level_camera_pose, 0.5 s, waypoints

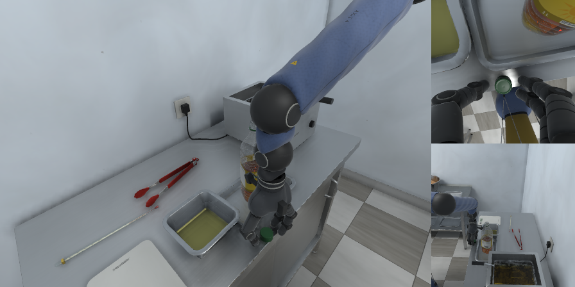R 97 529 364, 0 100 1, 88 0 48, 56, tips 0 -40 176, 15 39 178, -15 38 178. Camera 551, -4 54 84, 100 8 0
R524632341500600501588500548056t500500500i500500500m500500500

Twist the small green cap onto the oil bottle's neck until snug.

R524632341500600500588500548036t500510500i500490500m500488500
